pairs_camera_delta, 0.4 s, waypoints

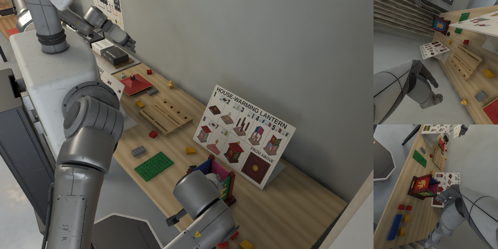R 91 227 793, 51 67 54, -17 -54 83, 104, tips 9 -10 133, 25 112 135, 7 113 135, -11 113 131. L -285 -386 1487, 45 31 84, -67 -51 54, 9, tips 16 -32 134, 17 -69 136, 7 -47 80, -11 -44 71. Base. Camera 1031, 1 -74 -67

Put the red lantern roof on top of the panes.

R: position x=+0 y=+0 z=+0 thumb thumb_x=+0 thumb_y=+0 thumb_z=+0 index index_x=+0 index_y=+0 index_z=+0 | L: position x=-16 y=-111 z=+102 rotation rx=+13.1 ry=-17.2 rz=-16.3 grip=-1 thumb thumb_x=+0 thumb_y=+0 thumb_z=+0 index index_x=+0 index_y=+0 index_z=+0 middle middle_x=+0 middle_y=+0 middle_z=+0 ring ring_x=+0 ring_y=+0 ring_z=+0 | base forward=+0 left=+0 turn_left=+0.0
